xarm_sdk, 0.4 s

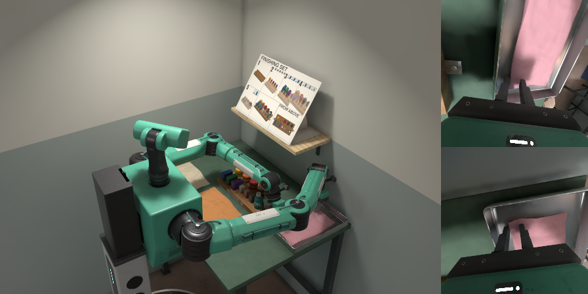R 778 -109 20, 0 -7 -100, 4 -100 6, 22. L 558 -110 28, 2 -38 -93, 3 -93 38, 22. Base. Camera -364 -1155 1321, 43 72 -54, 86 -52 -1
right.set_servo_cartesian([778.4, -108.6, 20.1, 176.3, 0.2, 2.2])
right.set_gripper_position(173)
left.set_servo_cartesian([558.1, -110.3, 28.5, 157.7, -0.3, 1.8])
left.set_gripper_position(174)
base.move(0.0, 0.0, 0.0)

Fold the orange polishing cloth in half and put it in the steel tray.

right.set_servo_cartesian([777.5, -109.3, 51.7, 176.3, 0.2, 2.1])
left.set_servo_cartesian([557.7, -108.1, 60.2, 157.7, -0.3, 1.8])
base.move(-0.1, -0.1, 0.0)
